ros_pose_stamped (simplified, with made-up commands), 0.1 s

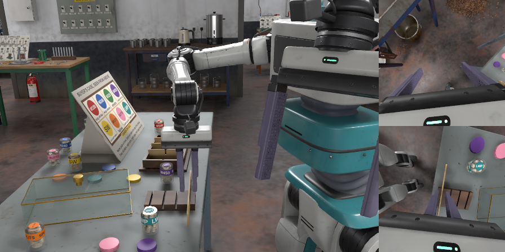R 389 -94 70, 0 0 -100, 96 -30 0, 22. L 365 424 322, 26 15 -95, 50 -87 0, 128. Base. Camera 615 782 539, -24 -92 -31, -96 27 -3
right_pose: {position: {x: 0.3893, y: -0.0939, z: 0.0705}, orientation: {x: -0.805, y: -0.594, z: 0.000, w: 0.002}}
right_gripper: {position: 0.0220}
left_pose: {position: {x: 0.3655, y: 0.4236, z: 0.3215}, orientation: {x: -0.956, y: -0.254, z: -0.145, w: 0.040}}
left_gripper: {position: 0.1280}
base: {forward: 0.0000, left: 0.0000, turn_left: 0.000}

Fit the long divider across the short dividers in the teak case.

right_pose: {position: {x: 0.3894, y: -0.0941, z: 0.0666}, orientation: {x: -0.805, y: -0.593, z: -0.001, w: 0.002}}
left_pose: {position: {x: 0.3656, y: 0.4238, z: 0.3213}, orientation: {x: -0.956, y: -0.254, z: -0.145, w: 0.040}}
